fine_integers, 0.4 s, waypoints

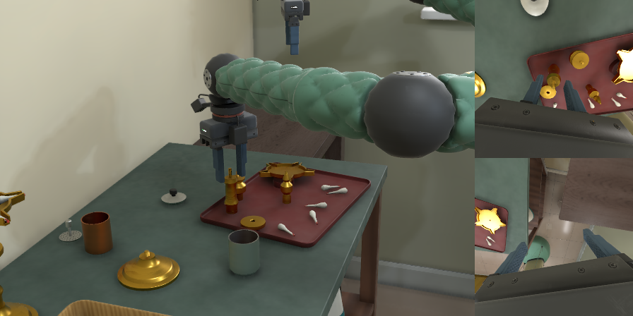R 665 -496 1079, 0 0 -100, 0 -100 0, 110. L 839 -48 914, 0 0 -100, -85 -53 0, 41. Camera 839 1219 1457, -1 -93 -37, -100 3 -4
66481,-49571,107918,-31411,6,31,11000,83949,-4832,91386,-27484,15161,58,4132

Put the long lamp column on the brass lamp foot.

66473,-49580,107918,-31419,6,17,11000,83984,-4856,87877,-27405,15266,-26,4132
